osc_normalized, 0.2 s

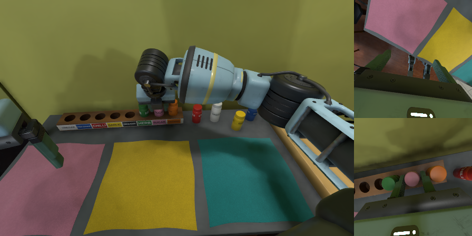R 658 -120 60, 40 -11 -91, -27 -96 0, 39. L 438 176 179, 0 0 -100, 0 -100 0, 110. Base. Head -20 43. Camera 220 -29 424, 69 -25 -68, -35 -94 0

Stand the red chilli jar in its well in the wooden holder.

[0.000, 0.000, 0.000, 0.000, 0.000, 0.000, 0.13, 0.000, 0.000, 0.000, 0.000, 0.000, 0.000, -1.00, 0.000, 0.000, 0.000, 0.000, 0.000]
